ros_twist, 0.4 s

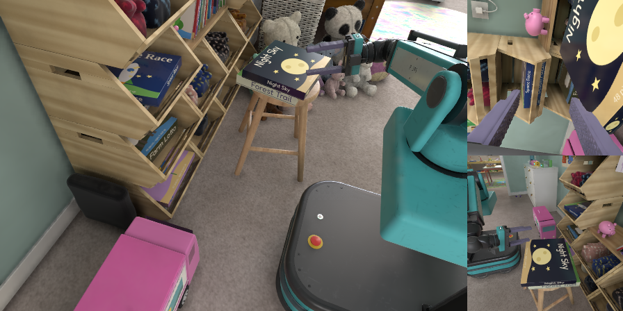R 394 -412 616, 91 34 -23, -24 -1 -97, 74. Camera 349 596 1157, 18 -66 -73, -94 -34 7

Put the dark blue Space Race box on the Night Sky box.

twist: {linear: {x: 0.207, y: 0.093, z: 0.032}, angular: {x: -0.01, y: 0.31, z: 0.19}}
gripper: {position: 0.074}
